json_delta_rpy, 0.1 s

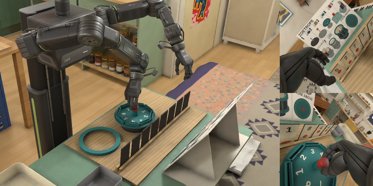R 469 4 111, 0 0 -100, 40 -92 0, 25, tips 9 20 105, 20 58 105, 5 59 105, -8 36 47, -18 35 42. L 557 241 196, 0 0 -100, -97 26 0, 40, tips 13 -13 105, 20 -65 106, 5 -65 106, -9 -34 55, -18 -33 50. Base. Camera 1185 -995 943, -48 70 -53, 81 59 4

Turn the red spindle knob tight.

{"right": {"position": {"x": -0.8, "y": 0.0, "z": 7.4}, "grip": 0.36, "thumb": {"thumb_x": -0.3, "thumb_y": -2.4, "thumb_z": 0.1}, "index": {"index_x": 0.1, "index_y": 1.5, "index_z": 0.1}}}
